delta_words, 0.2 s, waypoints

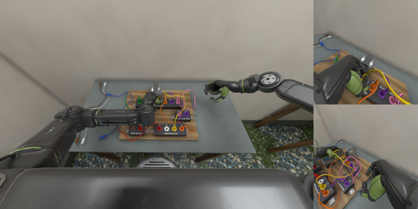R 262 436 335, -54 80 -25, -40 1 92, 12, tips 17 28 106, 17 66 108, 6 44 74, -10 41 66, -21 39 60. L 14 498 385, 60 62 50, 66 -3 -75, 2, tips 17 -34 108, 18 -56 109, 6 -45 62, -10 -44 56, -22 -42 51. Base. Head 0 56. Camera 588, 0 83 56, 100 0 0

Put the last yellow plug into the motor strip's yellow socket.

R right 0 open 1t499499500i499500500m500500500r500500500l500500500 L left 1 down 5 away 1 tipnear 2 close 2t502484491i503514492m500500500r500500500l500500500 B500500500 E500499
